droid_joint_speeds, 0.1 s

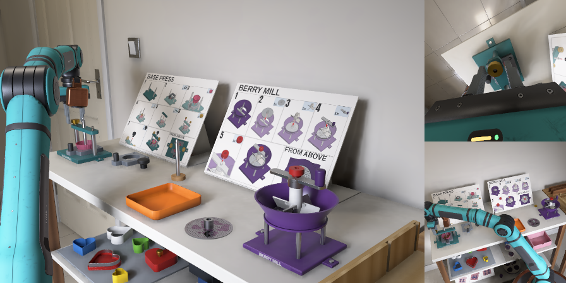R joints -60 28 62 0 90 159, 501 751 121, 0 0 -100, 99 -15 0, 39. Camera -79 -794 444, 60 76 -26, 78 -62 -2

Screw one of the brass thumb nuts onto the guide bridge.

[0.00, 0.00, 0.01, 0.00, 0.00, -1.92, 0.64]
